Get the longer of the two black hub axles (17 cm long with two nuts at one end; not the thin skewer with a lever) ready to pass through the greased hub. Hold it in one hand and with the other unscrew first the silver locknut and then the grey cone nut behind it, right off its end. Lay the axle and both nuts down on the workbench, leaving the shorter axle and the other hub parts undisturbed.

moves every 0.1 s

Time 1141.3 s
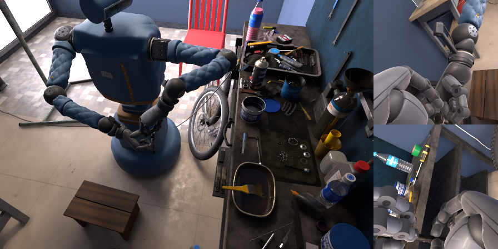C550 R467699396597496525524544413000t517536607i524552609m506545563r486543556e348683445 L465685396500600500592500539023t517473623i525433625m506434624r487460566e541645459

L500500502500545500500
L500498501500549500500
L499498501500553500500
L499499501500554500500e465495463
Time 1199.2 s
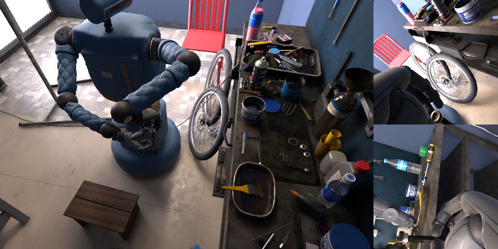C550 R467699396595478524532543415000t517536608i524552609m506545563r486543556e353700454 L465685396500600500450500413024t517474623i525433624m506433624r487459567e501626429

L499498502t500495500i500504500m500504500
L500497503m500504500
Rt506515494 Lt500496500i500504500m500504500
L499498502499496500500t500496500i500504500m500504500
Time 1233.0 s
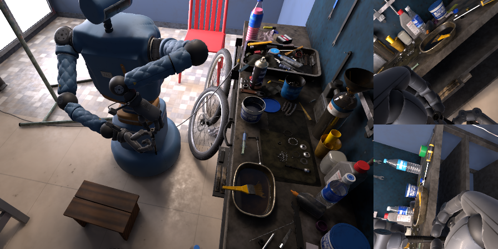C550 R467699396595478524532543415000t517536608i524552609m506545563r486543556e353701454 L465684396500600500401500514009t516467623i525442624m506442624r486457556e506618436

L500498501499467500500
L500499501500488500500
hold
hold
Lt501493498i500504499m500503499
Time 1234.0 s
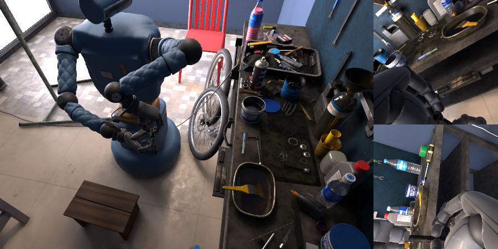C550 R467699396595478524532543415000t517536608i524552609m506545563r486543556e353700454 L465684396500600500400500491012t516469623i525440624m506441624r486457556e503617435

L499498503500552500500t500505500i501495500m500494500r500500501
L499498502500554500500i500495500m500494500r500501505
L498498502500554500500t500503500m500495500
L499498502500554500500i500497500r500501505
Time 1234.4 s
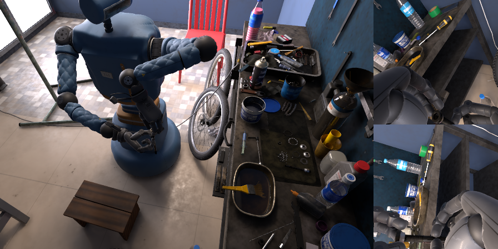C550 R467699396595478524532543415000t517536608i524552609m506545563r486543556e353700454 L465684396500600500431500572023t516473623i525435624m506434624r487458560e519620444

L499498502500553500500r500501505
L500498502500551500500r500501505
L500498502500548500500r500501504
L500499502500545500500
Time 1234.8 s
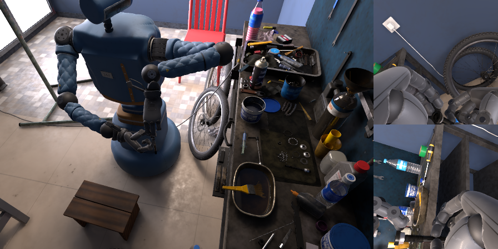C550 R467699396595478524532543415000t517536608i524552609m506545563r486543556e353700454 L465684397500600500502500600024t516474623i525433624m506433624r487459566e537634456

L500499502500543500500
L500499501500541500500
L500498501500539500500
L501498501500538500500
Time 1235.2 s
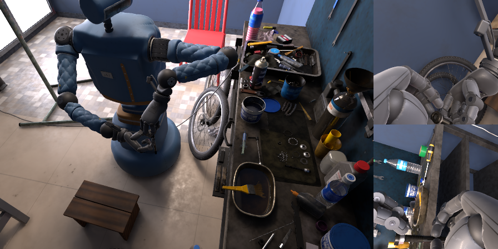C550 R467699396595478524532543415000t517536608i524552609m506545563r486543556e353700454 L465684397501600500560499580024t516474623i525433624m506433624r487460566e542643462

L501498501500539500500
L500499501500539500500
L500499502500541500500e490504480
L500498502500544500500
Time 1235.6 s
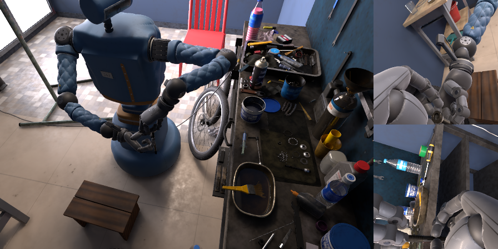C550 R467699397595478524532543415000t517536608i524552609m506545563r486543556e352700453 L466684397500600500595500531024t516474623i525433624m506433624r487460566e540644458

L500499501500547500500
L499498501499551500500
L499499501500554500500e467493463
L499498500500554500500
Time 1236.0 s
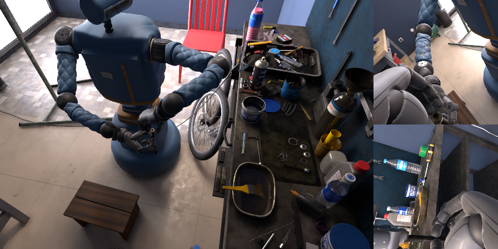C550 R467699396595478524532543415000t517536608i524552609m506545563r486543556e352700453 L466684397500600500590500457024t516474623i525433624m506433624r487460566e530643444

L499498501500554500500
L499499501499555499500e460496469
L499499500499552499500
L499499501499547499500e468489482
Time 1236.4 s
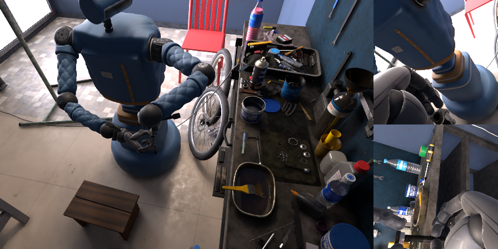C550 R467699396595478524532543415000t517536608i524552609m506545563r486543556e353700454 L466684396499600500530501405024t516474623i525433624m506433624r487460566e514641431

L499499501499543499500e470472490
L499497501499546499500e468461496
L500497501499550499500e470465498
L500499501500535499500e481481499
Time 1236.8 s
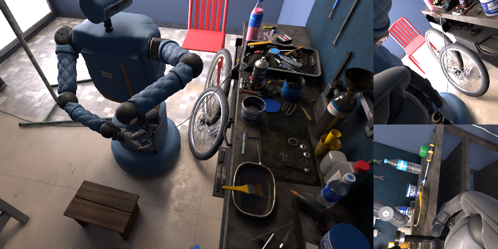C550 R467699397594478524532543415000t517536608i524552609m506545563r486543556e353700454 L466684396500600500461500408024t516474623i525433624m506433624r487460566e502627429

hold
L500498501500502500500
hold
Lt501499500i500501500m500501500
Lt501496500i500504500m500505500
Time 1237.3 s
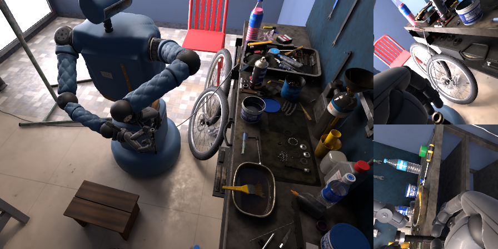C550 R467699396595478524532543415000t517536608i524552609m506545563r486543556e353700454 L466684396500600500450501413024t516474623i525433624m506433624r487460566e501626430

L499499502499500501500
Lt500496500i500504500m500505500
L499499501500498500500t500497500i500504500m500504500
L499499501500481500500t500497500i500504500e500501500
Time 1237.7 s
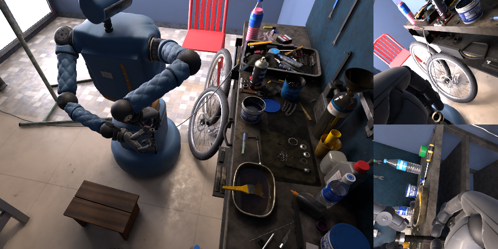C550 R467699396595478524532543415000t517536608i524552609m506545563r486543556e353700454 L466684396500600500451500413015t517469623i525438624m506439625r487460566e501626430

L500499502500460500500t500497500
L501498502500449500500i500501500e516506505
L500498502500446500500t501489496i500505498m500506497r500500498
L500498503500446500500t502481493i499509497m500509496r500500497e533518511
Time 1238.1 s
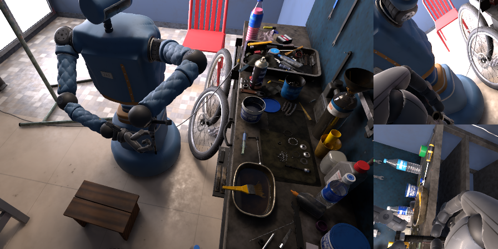C550 R467699396595478524532543415000t517536608i524552609m506545563r486543556e353700454 L466684396500600500509500400012t517468624i525440625m506440625r487460566e509627433

L500499503500446500500t502483494i499508497e539523516
L500499502500446501500t501485495i499508497r500500497
L499498503500446501500t501486496r500500497
L499498503500446500500t501487496
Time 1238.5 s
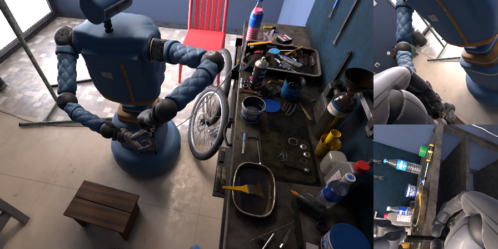C550 R467699396595478524532543415000t517536608i524552609m506545563r486543556e352700454 L466684397500600500586500448008t517466623i525441624m506442624r487459562e527635444

L499498503500446500500i499507498m500507497r500500497
L498499502500450500500t502488496i500506498m500506498
L498499502500455501500t502489496r500499497e519506526
L498499502500459501500t501490497i500505498m500505498
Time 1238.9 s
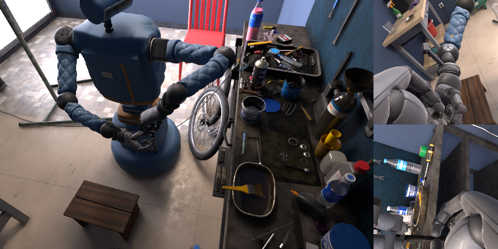C550 R467699396595478524532543415000t517536608i524552609m506545563r486543556e352701454 L466684397500600500598500522008t517466623i525441624m506442624r487459559e539638458

L499498502500461500500r500499498
L499499502500462500500r500499498e507509509
L498499502500462500500
L499499501500462500500t501489497r500499499e500504498
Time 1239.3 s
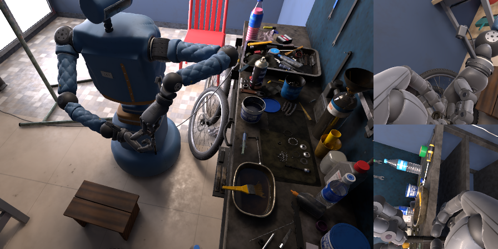C550 R467699396595478524532543415000t517536608i524552609m506545563r486543556e353701454 L465684397500600500569500572008t517466623i525441624m506442624r487458557e542641463

L499498501500463500500
L499499501500461500500e493496487
L498498501500459500500
L498499501500457501500
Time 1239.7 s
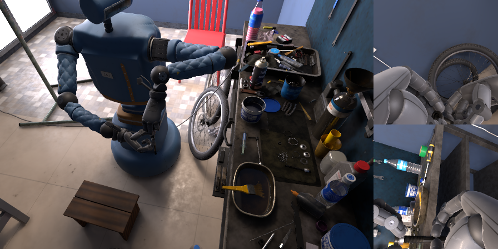C550 R467699396595478524532543415000t517536608i524552609m506545563r486543556e353700454 L465684397500600500517500599008t517466623i525441624m506442624r486457556e539639458

L498499500500453501500
L499499500500451500500
L499497500500466500500
L499496501500486500500
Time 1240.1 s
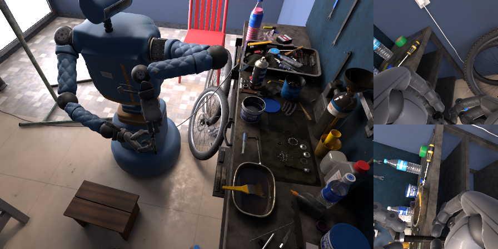C550 R467699396595478524532543415000t517536608i524552609m506545563r486543556e353701454 L465684396500600499455501589008t517466623i525441624m506442624r486457556e528631447

L500496502
L499496502t501491497i500505499
L499496501
hold
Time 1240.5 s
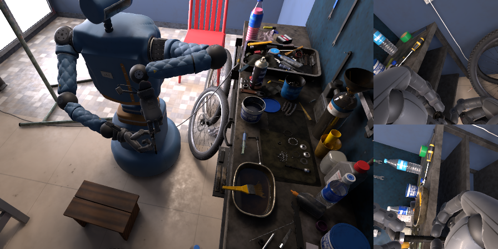C550 R467699396595478524532543415000t517536608i524552609m506545563r486543556e353700454 L465683397500600499453500588008t517465623i525440624m506442624r486457556e527630446

hold
Lt501493498i500504498m500504498
L499498501501500499500t500497499i500502499m500502499
L499499501t500501500i500499500m500499500
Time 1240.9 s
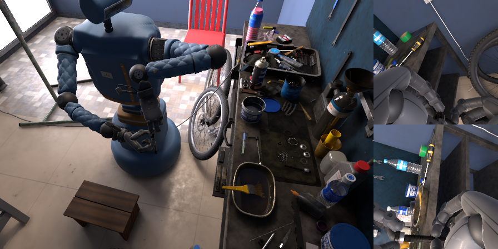C550 R467699396595478524532543415000t517536608i524552609m506545563r486543556e353700454 L465683397500600500453500588008t517466623i525440624m506442624r486457556e527630446

L499500502500504500500t500501500
L499500502500521500500t500502500i500498500m500498500e516509513
L500500502500539500500t500502500i500498500m500498500
L501500503500546500500t500505500i500495500m500495500
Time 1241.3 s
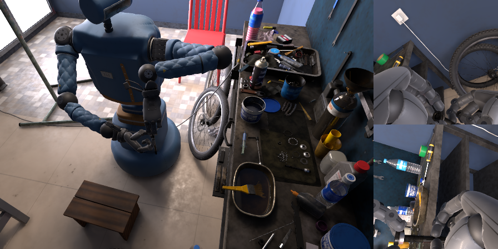C550 R467699396595478524532543415000t517536608i524552609m506545563r486543556e353700454 L465684397500600501491500600014t517468623i525438624m506439624r486457556e534635452

L500499502500546500500i500495500m500493500r500501505
L499498501500543500500r500503506
L500498501500541500500t500502500m500497500r500502508e511512515
L500498502500540501500
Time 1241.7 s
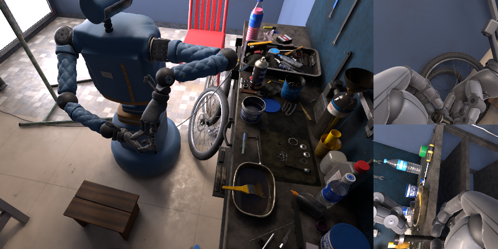C550 R467699396595478524532543415000t517536608i524552609m506545563r486543556e353700454 L465684397500600501553499585023t517472623i525433624m506433624r487460563e542643461

L500498502500539501500r500500504
L501499501500539500500
L500499500499540500500r500500502
L500499501499541500500e491502481
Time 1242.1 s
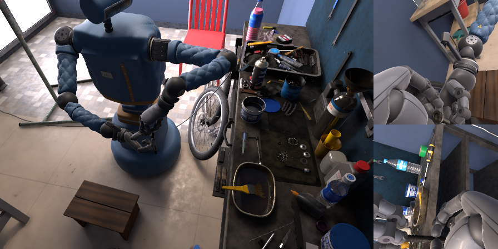C550 R467699396595478524532543415000t517536608i524552609m506545563r486543556e353700454 L466684397500600500592500540023t517473623i525433624m506433624r487460566e541645460

L500499502500543500500
L500499502500547500500
L499498501499549500500
L499498501499549500500
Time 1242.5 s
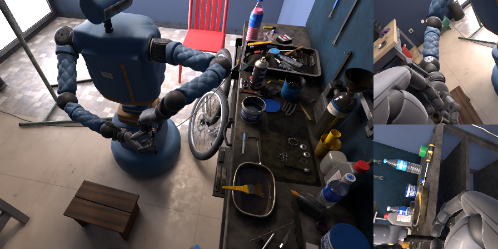C550 R467699396595478524532543415000t517536608i524552609m506545563r486543556e352700454 L466684397500600500595500470023t517473623i525433624m506433624r487460567e534645448

L499498501500549500500
L499499500500550499500e463495466
L499499500500550499500e462492470
L499498501499549499500
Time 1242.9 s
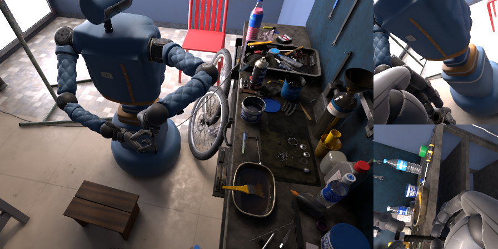C550 R467699396595478524532543415000t517536608i524552609m506545563r486543556e352700453 L466684396500600501548501412023t517473623i525433624m506433624r487460567e519643435

L500498501499547500500e468493480
L500499501500542500500e472478489
L499498501499538499500e472466493
L498498501499540499500e472465498
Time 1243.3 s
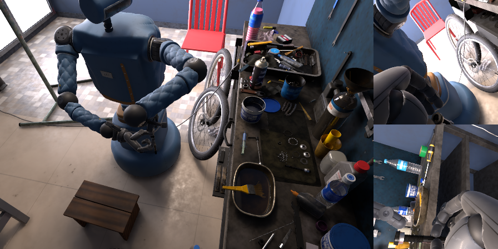C550 R467699396595478524532543415000t517536608i524552609m506545563r486543556e353700454 L466684396500600501494501400023t517473623i525433624m506433624r487460567e508634429

L499499501500545500500e473469499
L499499500500533500500
L499498501500514500500e492495499
hold
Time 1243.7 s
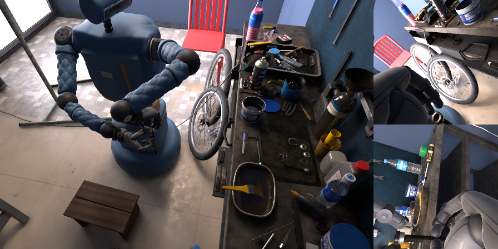C550 R467699396595478524532543415000t517536608i524552609m506545563r486543556e353700454 L466684396500600501450501414023t517473623i525433624m506433624r487460567e501625430

hold
L499498501499499500500m500501500
L499498502498499500500t500497500i500503500m500505500
hold
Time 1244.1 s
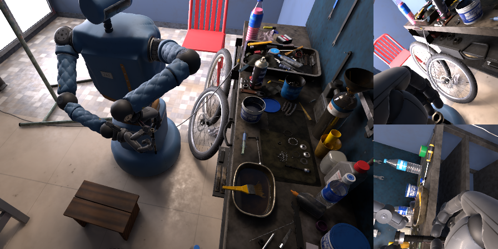C550 R467699396595478524532543415000t517536608i524552609m506545563r486543556e353700454 L466684396500600499450499413020t517472623i525434624m506435624r487460567e501625430

L499499501500496500500i500503500m500505500
L499499501500477500500t500498500i500504500m500504500
L500499502499456500500t500498500m500503500e510505502
L501498502500447500500i500504500
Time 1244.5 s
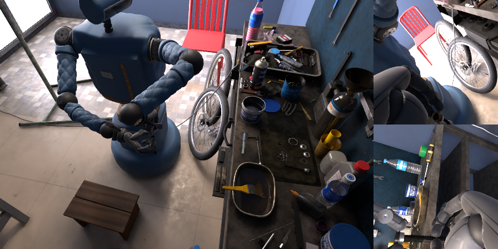C550 R467699396595478524532543415000t517536608i524552609m506545563r486543556e353700454 L466684396500600499483499401014t517469623i525438624m506440625r487460567e504626431

L500498502500446501500t500497500
L500499503500446501500i500501500m500503499e535518513
L500498503500446500500t501486496i500506498m500508497r500500497e539523517
L500498503500446500500t503477491i499510496m500512494
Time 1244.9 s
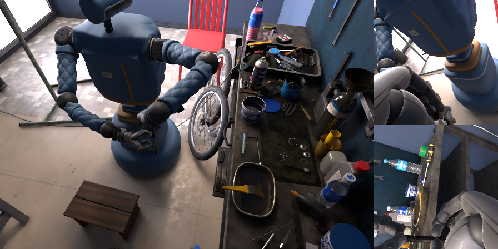C550 R467699396595478524532543415000t517536608i524552609m506545563r486543556e353700454 L466684397501600499561499421010t517467623i525440624m506441624r487460566e519632437

L499499502499446501500t502480492m500510495r500500497
L499498502499446501500t502482494i499510497m500510496r500500497e535508534
L499498503500447501500t501485495r500500497
L498499503499451501500i499509497m500509496r500500497
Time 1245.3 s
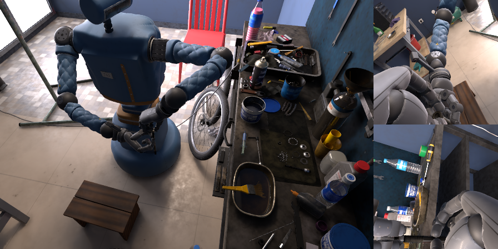C550 R467699397595478524532543415000t517536608i524552609m506545563r486543556e352701454 L466684397500600500600500501007t517465622i525441624m506443624r487460562e535637452

L498499502499456500500t501487496i499507498m500507497r500500497e518506525
L498499502500459500500t501491497i500505498m500505497
L498499502500461501500t500492498i500504499m500504498r500499497
L499500502500462501500t500493498e507511508
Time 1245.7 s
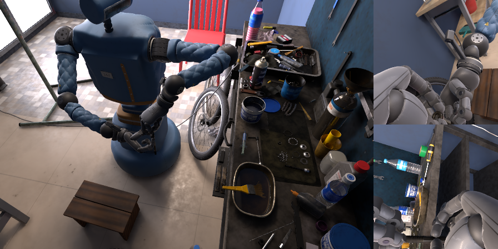C550 R467699396595478524532543415000t517536608i524552609m506545563r486543556e353701454 L465684397500600499585500553008t517466623i525441624m506442624r487459559e541639462

L499499502500462500500t500493498i500504499m500504499r500499498e503511501
L499499501500462500500r500499499
L498499501500461500500r500499499e495496491
L498498501500460500500t501494498r500499499
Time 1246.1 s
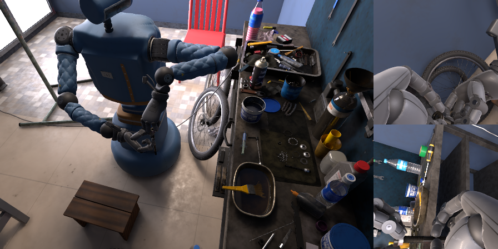C550 R467699396595478524532543415000t517536608i524552609m506545563r486543556e353701454 L465684397501600500535500594009t517466623i525441624m506442625r487458557e542641462

L499499501500458501500
L499499500499455501500i500503499
L498499500500452500500
L498499500500455500500t501491498i500504499
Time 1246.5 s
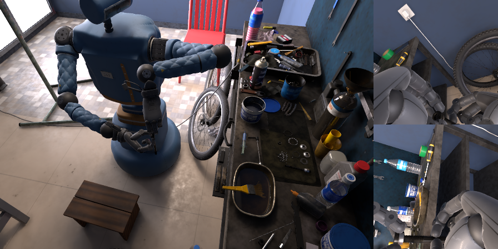C550 R467699396595478524532543415000t517536608i524552609m506545563r486543556e353701454 L465684397500600500475500597009t517467623i525441624m506442625r486457556e532633451

L499498501500472500500m500505498
L499497502i500505498
L500496502t500493498i500504498m500504498
L499496501t500496499i500503499m500503499
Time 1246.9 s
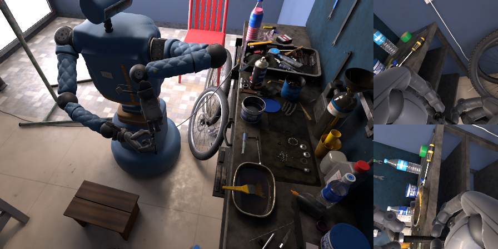C550 R467699397595478524532543415000t517536608i524552609m506545563r486543556e353700454 L465683397500600500452500588008t517466623i525441624m506442625r486457556e527630446

Lt500497499
L499497501r500500501
hold
Li500502499
Lt500497499m500502499
L499499501t500499500i500501500m500501500
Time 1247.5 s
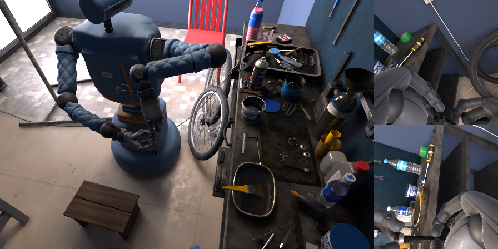C550 R467699396595478524532543415000t517536608i524552609m506545563r486543556e353700454 L465683397500600500453500588009t517467623i525441624m506442625r486457557e527629446

Lt500501500i500499500m500499500r500500499
L499500502t500502500i500498500m500498500
L499501502500504500500t500502500i500498500m500498500
L499501502500523500500t500503500i500497500m500497500
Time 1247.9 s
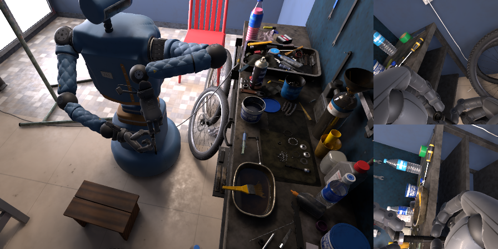C550 R467699396595478524532543415000t517536608i524552609m506545563r486543556e353701454 L465683397500600500453500588012t517468623i525439624m506441625r486457556e528630447

L500499502500541500500t500505500i500495500m500492500r500501502
L501498502500546500500t500504500m500492499r500501505e529523529
L500499502500545500500i500496500m500495499r500501505
L499498502500543500500r500501505
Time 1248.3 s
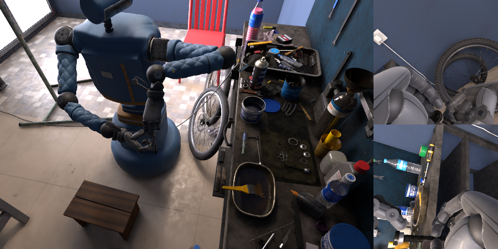C550 R467699396595478524532543415000t517536608i524552609m506545563r486543556e353700454 L465684397500600500518500598023t517473623i525434624m506433624r487459560e539640458

L500498501499541500500r500501505
L500498501499540500500r500501505
L500499502500539500500
L501499501500539500500
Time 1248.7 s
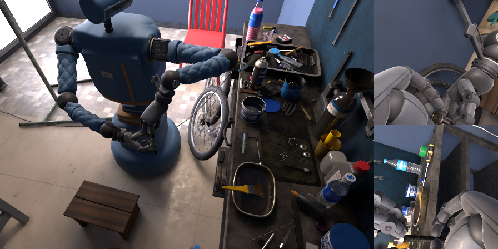C550 R467699396595478524532543415000t517536608i524552609m506545563r486543556e353700454 L465684397500600500571500570024t517473623i525433624m506433624r487460566e543645462

L501498501499540500500
L500498501499541499500
L499499501500544499500e486500474
L499499501500547500500
